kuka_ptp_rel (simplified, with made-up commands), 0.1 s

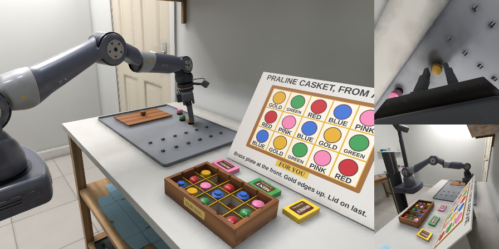R joints -3 76 22 -7 74 45, 766 14 37, 14 -11 -98, -64 -77 -1, 37. Torso joints 426. Base. Camera 9 -754 393, 65 68 -34, 72 -69 1

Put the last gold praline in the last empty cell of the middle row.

PTP_REL {A1 -0.04, A2 0.04, A3 -0.13, A4 -0.03, A5 0.15, A6 0.05}
GRIP(24.8)
